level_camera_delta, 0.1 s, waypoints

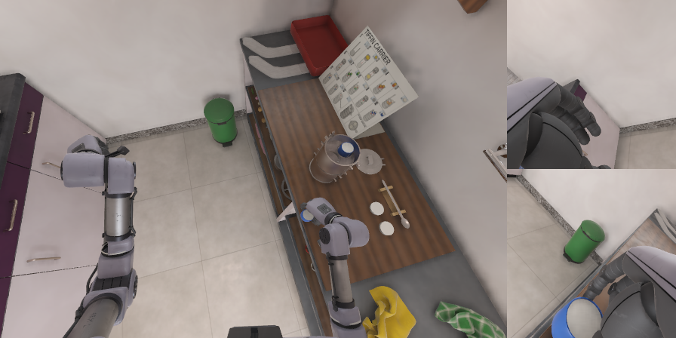R 224 791 114, 0 100 0, -49 0 87, 28, tips 15 15 124, 23 73 126, 5 44 70, -11 40 62, -27 38 56. L -470 561 269, -18 97 18, 68 25 -69, 32, tips 16 -23 125, 23 -71 125, 5 -70 125, -13 -71 122, -33 -72 109. Base. Camera 856, 0 93 36, 100 0 0

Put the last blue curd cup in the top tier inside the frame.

R500457510500499500486t501507499i499492499m500500497r500500497l500500499 L500500500499500500501t500500500i500499500m500500500r500501500l500500500 B500500500
